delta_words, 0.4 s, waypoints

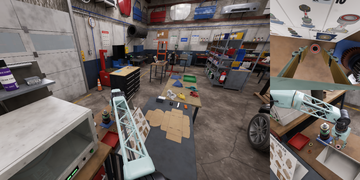R -301 943 1188, -11 99 5, -39 1 -92, 68. Camera 989, 0 43 90, 100 0 0

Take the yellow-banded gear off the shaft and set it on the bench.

R left 4 up 118 near 9 tipaway 0
